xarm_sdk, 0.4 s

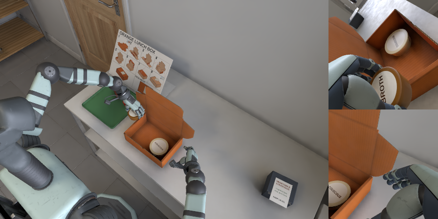R 481 -233 197, -6 58 -81, 99 11 0, 81, tips 12 -10 103, 18 89 104, 4 90 105, -11 90 102. L 541 115 132, -1 1 -100, -20 98 1, 58, tips 13 -3 105, 18 -74 106, 3 -74 106, -11 -69 102. Base. Camera 111 -450 1166, 44 37 -82, 64 -77 0
right.set_servo_cartesian([480.8, -233.5, 197.4, 179.8, -35.5, 96.4])
right.set_gripper_position(850)
right.move_thumb(12.3, -10.5, 103.2)
right.move_index(17.6, 89.3, 104.1)
right.move_middle(3.8, 89.5, 105.4)
right.move_ring(-10.7, 89.9, 102.2)
left.set_servo_cartesian([541.1, 114.9, 132.3, 179.4, -0.6, -168.7])
left.set_gripper_position(617)
left.move_thumb(13.0, -2.9, 104.8)
left.move_index(17.8, -73.8, 105.5)
left.move_middle(3.4, -74.1, 105.6)
left.move_ring(-11.0, -69.2, 102.4)
base.move(0.0, 0.0, 0.0)

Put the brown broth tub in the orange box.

right.set_servo_cartesian([480.8, -234.2, 197.4, 179.8, -35.5, 96.4])
right.move_thumb(12.4, -9.9, 103.1)
right.move_index(17.5, 89.0, 104.0)
right.move_ring(-10.7, 89.8, 102.3)
left.set_servo_cartesian([558.3, 27.5, 105.0, 179.9, -0.4, -171.4])
left.set_gripper_position(464)
left.move_thumb(13.4, -15.7, 104.6)
left.move_index(17.5, -66.6, 105.5)
left.move_middle(3.5, -68.1, 105.2)
left.move_ring(-10.8, -67.2, 102.3)
base.move(0.0, -0.1, 0.0)
